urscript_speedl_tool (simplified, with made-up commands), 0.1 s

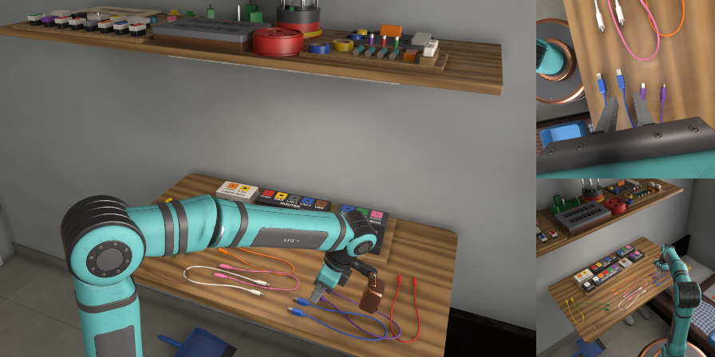R 129 816 885, -31 94 14, 40 0 92, 28. Base. Camera 864, 0 48 88, 100 -1 0

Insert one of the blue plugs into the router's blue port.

speedl(in_tool([0.027, -0.013, 0.042, 0.01, -0.10, 0.00]), a=5)
rq_move(191)
set_base([0.000, 0.000, 0.00])
